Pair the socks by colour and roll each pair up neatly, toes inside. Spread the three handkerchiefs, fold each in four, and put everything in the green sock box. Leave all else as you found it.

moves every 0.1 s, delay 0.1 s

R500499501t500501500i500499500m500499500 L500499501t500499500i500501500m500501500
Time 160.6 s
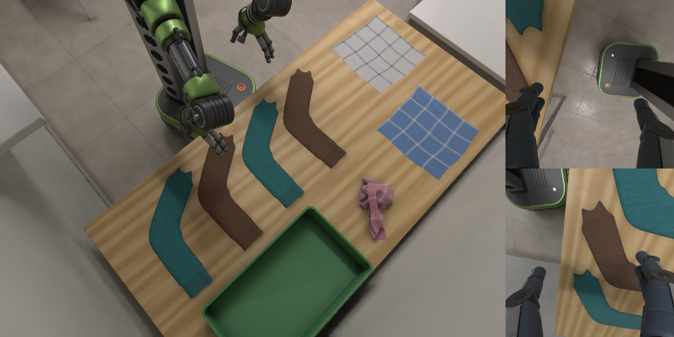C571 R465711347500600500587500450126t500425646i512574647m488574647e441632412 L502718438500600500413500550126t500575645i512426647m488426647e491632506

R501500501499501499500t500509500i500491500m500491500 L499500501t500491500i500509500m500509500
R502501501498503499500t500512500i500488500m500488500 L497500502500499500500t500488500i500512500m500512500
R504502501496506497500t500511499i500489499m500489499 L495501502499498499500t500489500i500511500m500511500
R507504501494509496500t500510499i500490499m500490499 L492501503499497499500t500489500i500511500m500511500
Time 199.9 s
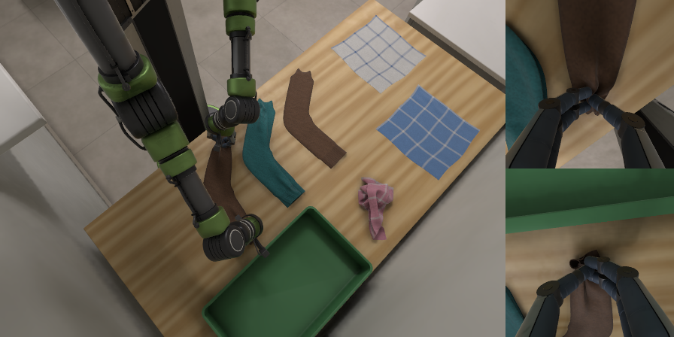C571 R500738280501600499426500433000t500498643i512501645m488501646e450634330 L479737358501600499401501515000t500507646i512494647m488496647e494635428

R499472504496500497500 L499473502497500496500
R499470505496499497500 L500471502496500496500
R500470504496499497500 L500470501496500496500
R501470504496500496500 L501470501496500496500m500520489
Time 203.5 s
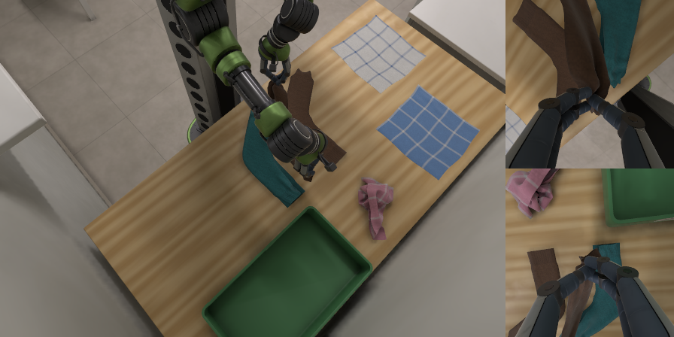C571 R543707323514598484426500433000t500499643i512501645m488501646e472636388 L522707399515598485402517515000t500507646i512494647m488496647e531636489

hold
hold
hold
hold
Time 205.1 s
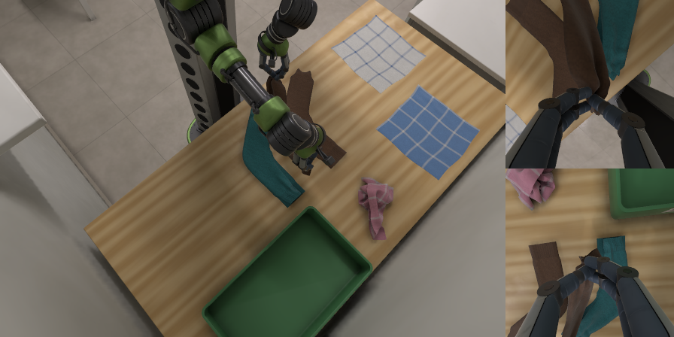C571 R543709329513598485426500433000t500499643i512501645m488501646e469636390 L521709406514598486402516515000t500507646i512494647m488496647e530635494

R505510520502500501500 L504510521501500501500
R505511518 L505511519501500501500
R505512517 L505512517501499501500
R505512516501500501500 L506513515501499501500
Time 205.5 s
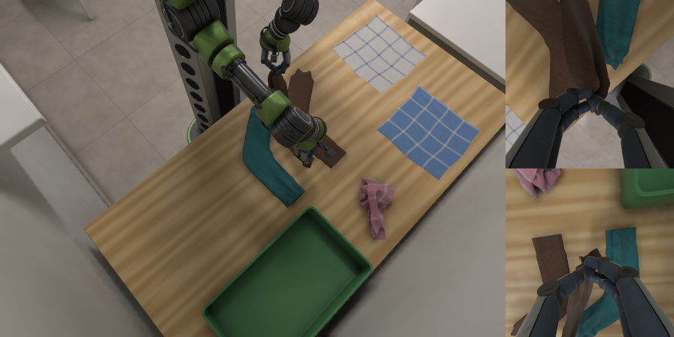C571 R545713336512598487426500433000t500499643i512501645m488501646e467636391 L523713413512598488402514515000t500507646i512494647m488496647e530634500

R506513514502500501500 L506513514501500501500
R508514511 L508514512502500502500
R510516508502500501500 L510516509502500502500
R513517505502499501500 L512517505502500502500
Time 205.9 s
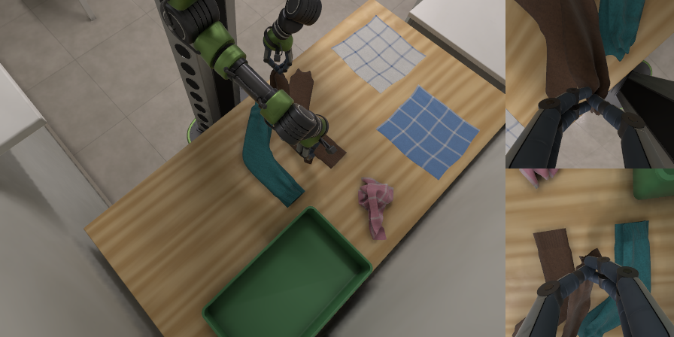C571 R547717341510599489426500433000t500499643i512501645m488501646e467636390 L525717417510599489402512515000t500507646i512494647m488496647e528633502

R515517503502500502500 L514518503502500502500
R516516503503500502500 L516516503502500502500
R517515504503500502500 L517515504503500502500
R517513505503500502500 L518513505503500502500
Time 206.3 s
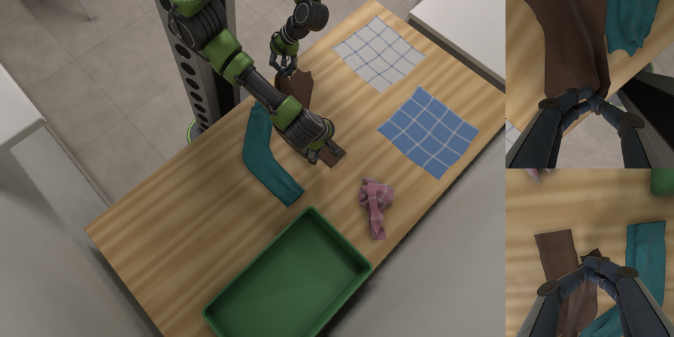C571 R553724342508599492426501433000t500499643i512501645m488501646e473636385 L531724418507599492401508515000t500507646i512494647m488496647e526634498

R518512506503500503500 L518513506503500502500
R519511506 L518512506503500502500
R519511507502500502500 L518512506503500502500
R518512506503500502500 L519512506503500502500
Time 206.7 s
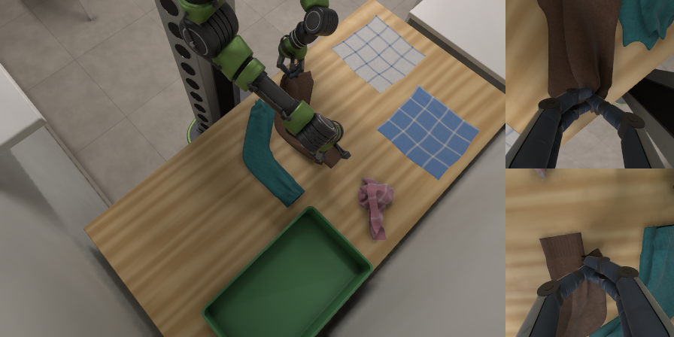C571 R559728343505600495426500433000t500499643i512501645m488501646e478636381 L537728420505600495401506515000t500507646i512494647m488496647e525635494

R519511506503500502500 L519512506502500502500
R518512506503500503500 L519512506502500502500
R518512506 L518512506503500502500
R516512505502500502500 L516512505
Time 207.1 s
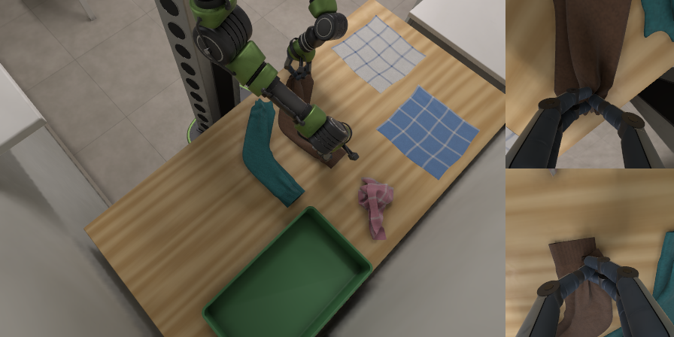C571 R566733346502600498426500433000t500499643i512501645m488501646e488635375 L544733422502600498401502515000t500507646i512495647m488496647e526636488

R514512505 L514512505502500501500
R511510504 L510511504501500501500
R507508503501500500500 L507509504
R504505502 L504506502
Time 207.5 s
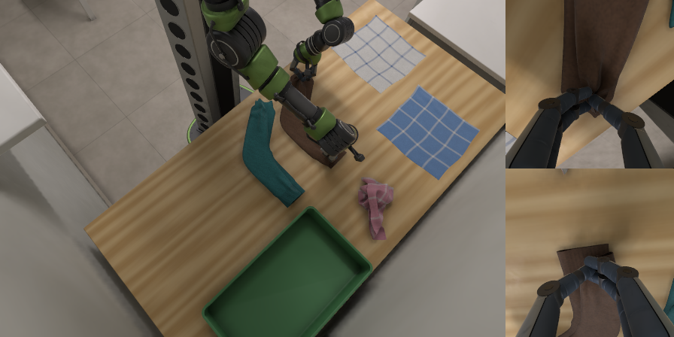C571 R570737347500600500426500433000t500499643i512501645m488501645e495633372 L548737423500600500401500515000t500507646i512495647m488496647e528636484

hold
hold
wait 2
R500499501 L500499501
R502498501 L500498501
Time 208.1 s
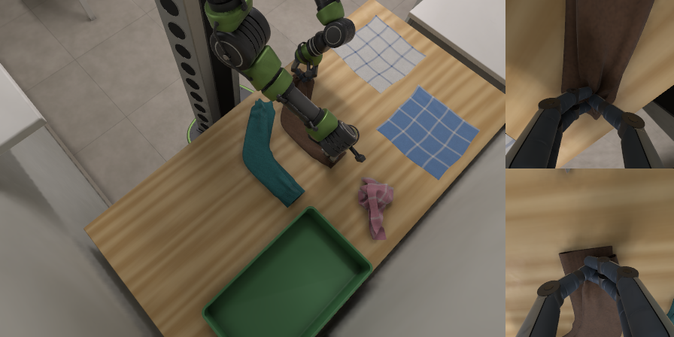C571 R571737347500600500426501433000t500499643i512501645m488501645e496633371 L549737423500600500401500515000t500507646i512495647m488496647e528636483

R504497501 L501497501
R506496501 L502497501
R507498502 L503499501
R508499502 L504500501
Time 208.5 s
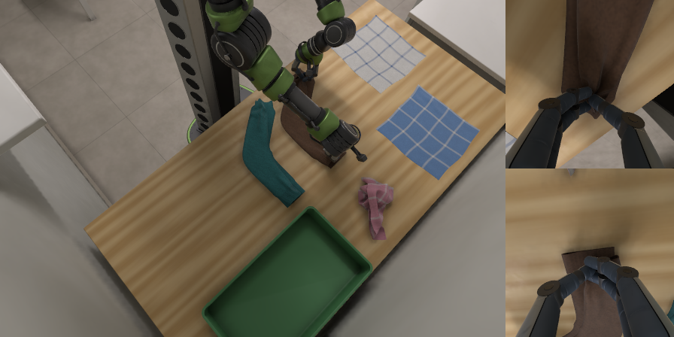C571 R572737347500600500426501433000t500499643i512501645m488501645e497633371 L550737423500600500401500515000t500507646i512495647m488496647e528636483

R506501501i500484491 L503501501
R505501500 L503501502
hold
R501500501 L500501501
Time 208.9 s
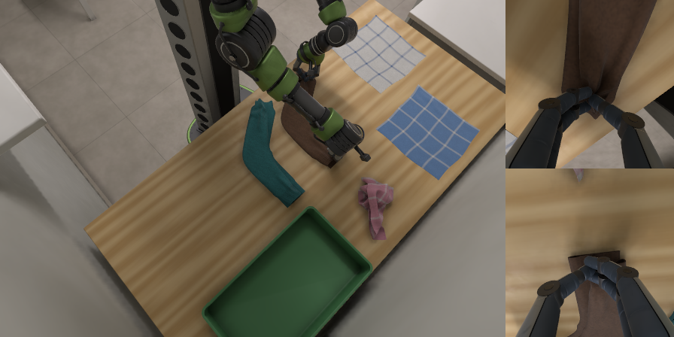C571 R575737347500600500426501433000t500499643i512501645m488501645e499632370 L551737424500600500401500515000t500507646i512495647m488496647e528636483

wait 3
Rt500511494i500491495m500491495
Rt500506497i500495497m500495497
Rt500504498i500497498m500497498 Lt500477487i500517491m500517491
Rt500494501i500506500m500505500 Lt500492494i500503496m500503496
Rt500482502i500514501m500514501 Lt500510499i500488499m500488499
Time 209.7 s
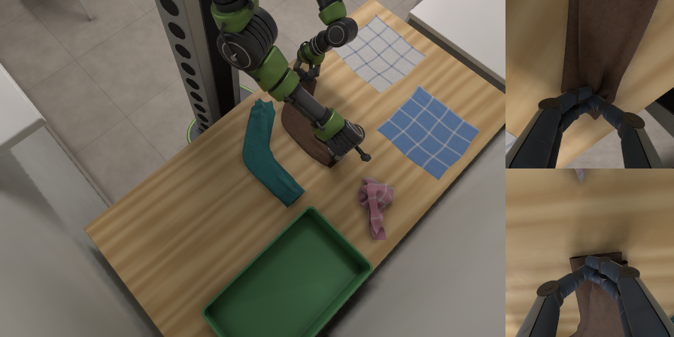C571 R575737348500600500426501433000t500498643i512503646m488503646e500632370 L551737424500600500401500515000t500507646i512494647m488496647e528636483

Rt500479502i500515500m500514500 Lt500517500i500483500m500482500
Ri500516501m500516501 Lt500519501i500482501m500480501
Lt500511501i500490501m500489501
Lt500503500i500497500m500496500
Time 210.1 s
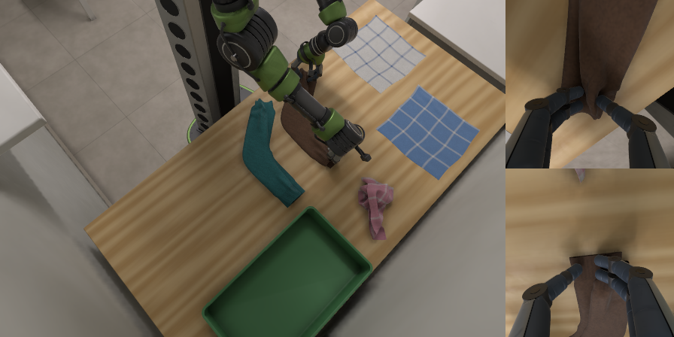C571 R575737348500600500426501433021t500479645i512517646m488517646e500632370 L551737424500600500401500515023t500521645i512480646m488481646e528636483

hold
hold
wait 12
R499494500 L500494501
R499488500 L500487501
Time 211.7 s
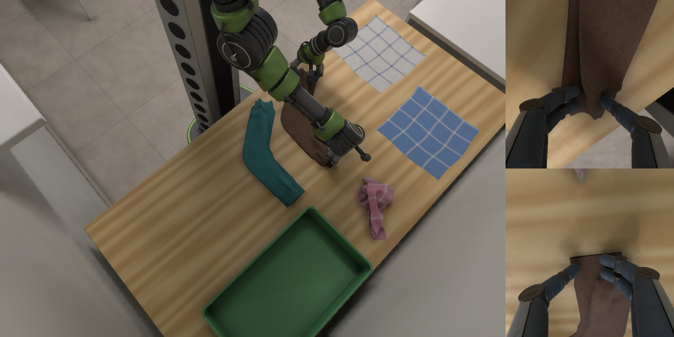C571 R575737348500600500426501433030t500476645i512523647m488523647e500632370 L551737424500600500401500515030t500524645i512477646m488477646e528636483

R499478501 L500478502
R498472501499500500500 L500472503
R496468501498500499500 L503470505497500498500
R492468500497500498500 L505470509495500496500
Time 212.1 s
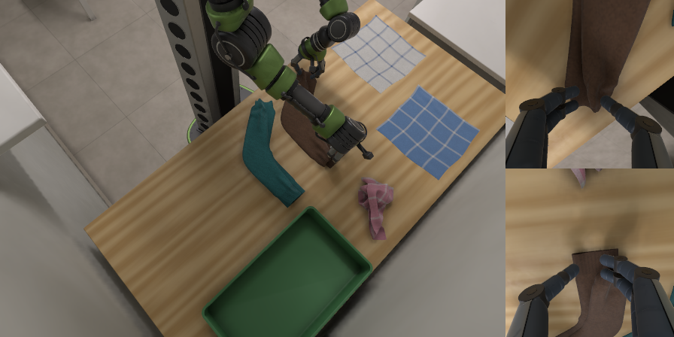C571 R575732347501600500426501433030t500476645i512523647m488523647e495633372 L551731424500600500401500515030t500524645i512477646m488477646e526636485

R487469498496499497500 L510472514494500494500
R483470497496499496500 L512474518493500493500
R482476497496500497500 L512479518494500494500
R485482498497500498500 L510485516496500496500
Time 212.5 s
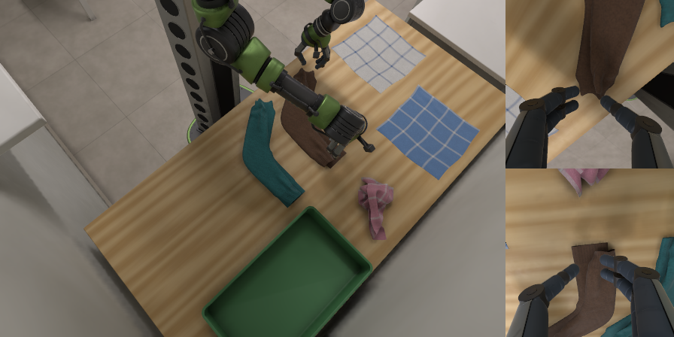C571 R571721347504600496426500432030t500476645i512523647m488523647e486635377 L554722428506600494401507515030t500524645i512477646m488477646e520634493

R490490499498500499500 L507492510
L503497504499500499500
hold
R500500500
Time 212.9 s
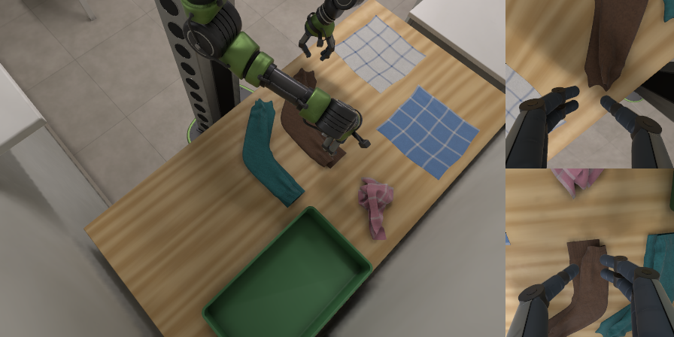C571 R568716346506600493426500432030t500476645i512523647m488523647e480636380 L557718432509599490402510515030t500524645i512477646m488477646e515633496

hold
L499499501
R498499502500499500500t500499500i500501500m500501500 L501499502
R497500505499496500500 L503499503500499499500
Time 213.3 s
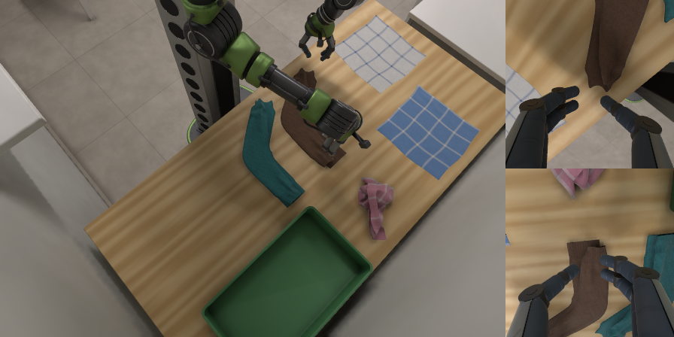C571 R568716346506600493426500432030t500476645i512523647m488523647e480636380 L557718432509599489402511515030t500524645i512477646m488477646e515633496

R495500510497492499500 L508498505500498499500
R493501514495488499500 L512497507499497499500
R491500518494485499500 L514497509499497499500
R491500519494484499500 L515497510499496499500
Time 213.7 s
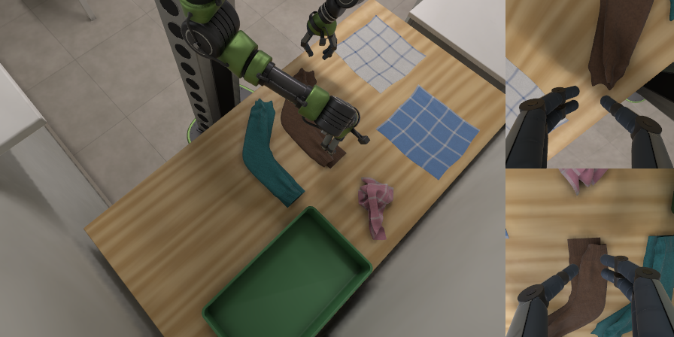C571 R567717349507599491432498427031t500475645i512524647m488524647e479636381 L560717433510599489401511513030t500524645i512477646m488477646e514633495

R491500519494483499500 L515497510499496498500
R491500518495483499500 L515497510499496498500
R491500518495483499500 L514497511499496498500
R491501517495483500500 L513497512500496499500
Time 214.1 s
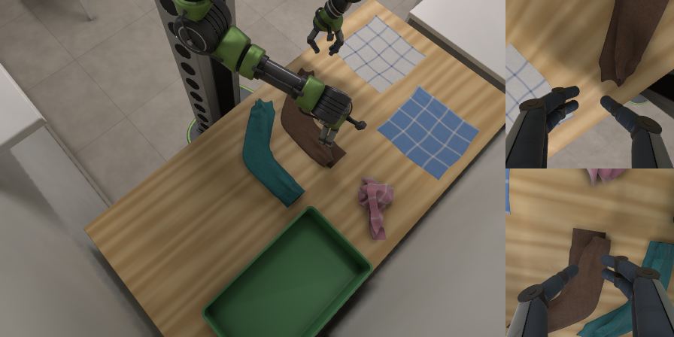C571 R564717355511598485449493414032t500475646i512524647m488524647e473636384 L566716436512599488401513508030t500524645i512477646m488477646e512633493

R491500517495483500500 L513496512500496499500
R491500517495483499500 L512496512500496499500
R492500517495483499500 L512497512499496499500
R492500516495483499500 L511497512499496499500
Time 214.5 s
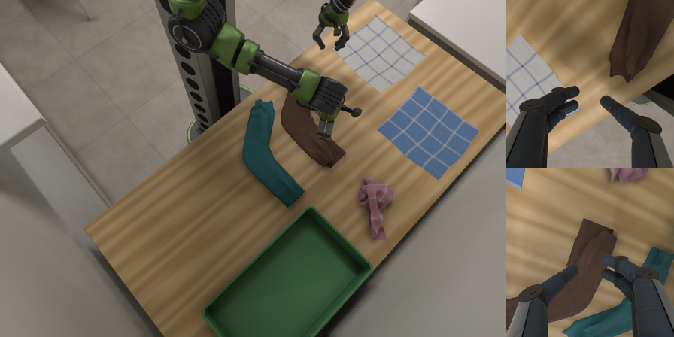C571 R561717361515597482467487406032t500475646i512524647m488524647e470636385 L571715440514598488401514503030t500524645i512477646m488477646e511633491

R492500516495483499500 L510497512500496499500
R492500515495483499500 L510497512500496499500
R493500515495483499500 L509498513500496499500
R493500515496483499500 L509498513500496499500
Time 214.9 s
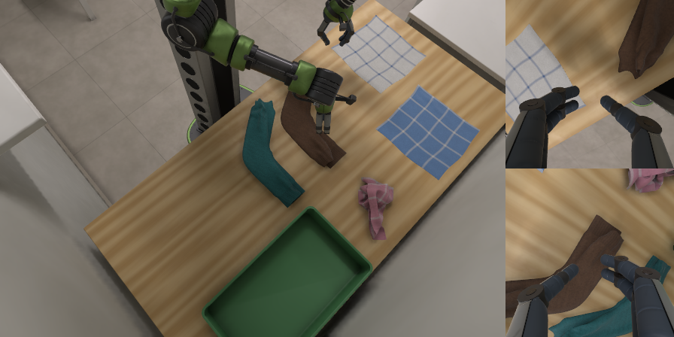C571 R559717366519596479484482403032t500475646i512524647m488524647e467636386 L574714444515598488401515499030t500524645i512477646m488477646e510633490

R493500515496483499500 L508498513500496499500
R494500514496483499500 L508498512500496499500
R494500514495483499500 L507498512500496500500
R494501514495483500500 L507498512500496500500
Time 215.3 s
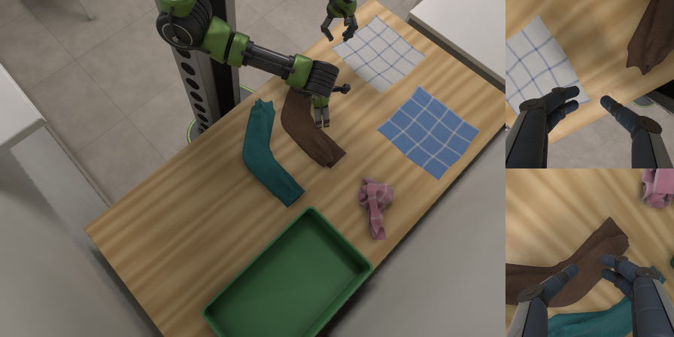C571 R557717371525594479506476403032t500475646i512524647m488524647e464635386 L578714449516598489401516493030t500524645i512477646m488477646e509633487

R494501514496483500500 L507498511499496500500
R495500513496483499500 L506498511499496499500
R495500513497483499500 L505498511500495499500
R495500513496482499500 L504498511500495499500
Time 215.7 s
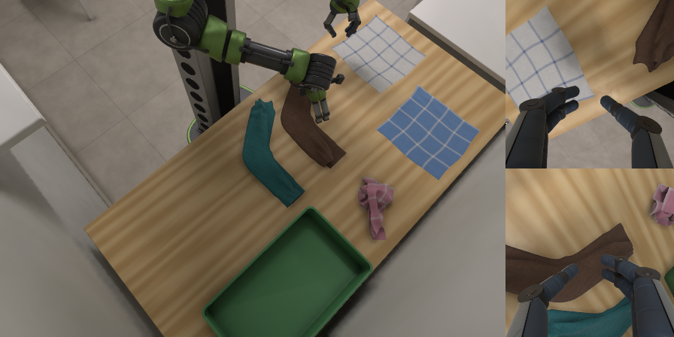C571 R555718375529593479523472407032t500475646i512524647m488524647e462635386 L580713452517598489402516489030t500524645i512477646m488477646e509633486

R495500513496482499500 L504498511500496500500
R496500513496483500500 L504498511500496500500
R496500513497483500500 L504499510500496500500
R497500513497483499500 L504499509500496500500
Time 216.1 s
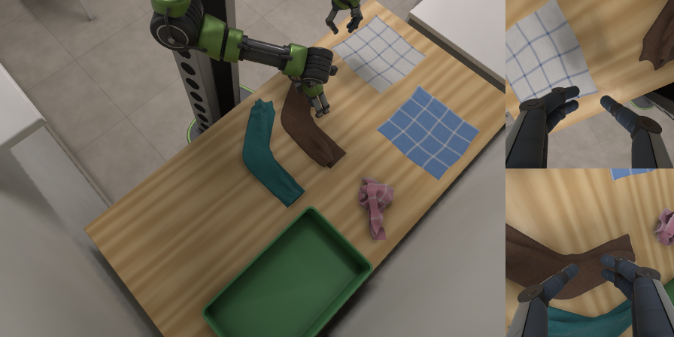C571 R554718380535592481543467416032t500475646i512524647m488524647e461635385 L582713456518598490403516483030t500524645i512477646m488477646e508633484

R497500513497483499500 L503499509500496500500
R497500513496483499500 L503499509500496500500
R497500513497483499500 L502499509500496499500
R497500513497482499500 L502500508500496499500
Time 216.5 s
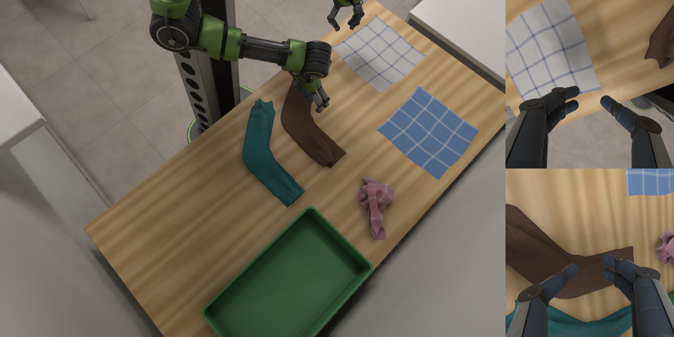C571 R553718384538591485557464426032t500475645i512524647m488524647e460635384 L583713459518598490403516479030t500524645i512477646m488477646e508633483

R498500513497483500500 L502500507500496500500
R498501513496483500500 L502500507500496500500
R498501512497483500500 L502499507500496500500
R498501512497482500500 L502499507500496500500
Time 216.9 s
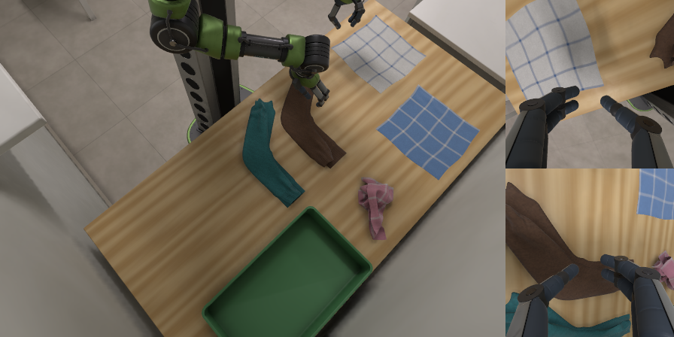C571 R553718389541590489571461441032t500475646i512524647m488524647e460635383 L584713461519598491405516475030t500524645i512477646m488477646e508633482

R498501512497483500500 L502499507500496500500
R498502513497483500500 L503500507500496500500
R497503513497483500500 L503500507500496500500
R497503513497483501500 L503500506500496500500
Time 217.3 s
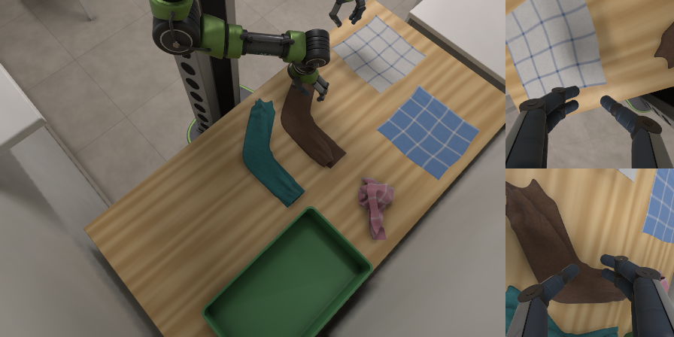C571 R552719394543590496582459460032t500475646i512524647m488524647e461635382 L585713464519598492406516470030t500524645i512477646m488477646e508633480

R497503512497483501500 L502499506500496500500
R498503512497483501500 L502499506499496500500
R498504512497482501500 L503499506499496500500
R498504512496482501500 L503499506499495500500
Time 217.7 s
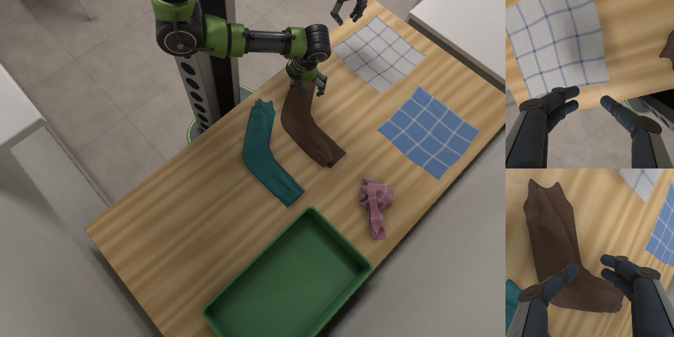C571 R552720397543590500588458477032t500475645i512524647m488524647e462635382 L586712466519598492407516466030t500524645i512477646m488477646e508633480

R497504512496483501500 L503499506500495500500
R497504512496483502500 L503499506500495500500
R497504512497483502500 L503500506500496499500
R498505511497483502500 L503500505499496499500
